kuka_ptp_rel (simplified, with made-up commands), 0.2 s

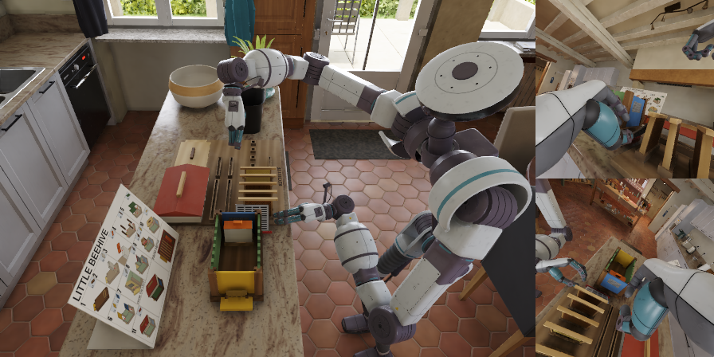R joints 113 60 -80 98 119 -76 -41, 664 -249 1257, 0 -1 -100, 17 99 -1, 9, tips 24 37 133, 26 79 135, 9 54 93. L joints 38 15 -76 120 -72 -97 116, 528 -101 1016, 92 -20 -34, -38 -70 -60, 20, tips 22 -38 153, 30 -78 154, 6 -78 155. Torso joints 520. Base. Camera 712 767 1986, -12 -74 -66, -99 14 2

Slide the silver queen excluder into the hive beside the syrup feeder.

R: PTP_REL {A1 -0.08, A2 -0.03, A3 -0.04, A4 -0.04, A5 -0.01, A6 0.03, A7 -0.04}
L: PTP_REL {A1 -0.95, A2 -0.91, A3 2.18, A4 -2.22, A5 -0.29, A6 2.14, A7 1.16}
